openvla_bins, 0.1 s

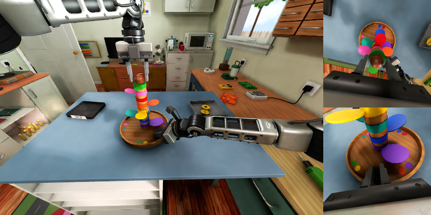R -23 120 512, -69 28 66, 47 -52 71, 16. L -87 -114 417, 0 81 59, 100 -4 6, 48. Base. Head 8 36. Camera 429, 0 -81 -59

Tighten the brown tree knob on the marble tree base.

128 128 128 128 128 128 37 128 128 128 128 95 103 110 128 128 128 128 128
